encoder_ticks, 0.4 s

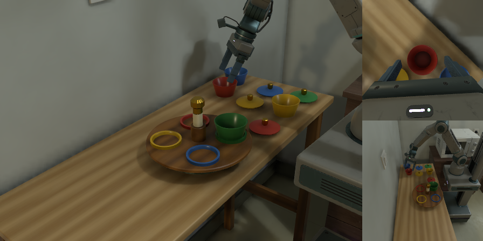R joints -12 32 -31 112 60 46 68, 573 -28 77, 26 33 -91, 79 -61 0, 102. Torso joints 439. Camera -190 932 574, 63 -61 -48, -71 -70 -5
1908,2413,1690,3323,2727,2573,2825,102,439

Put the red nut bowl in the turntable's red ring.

1920,2442,1714,3327,2765,2549,2792,102,439
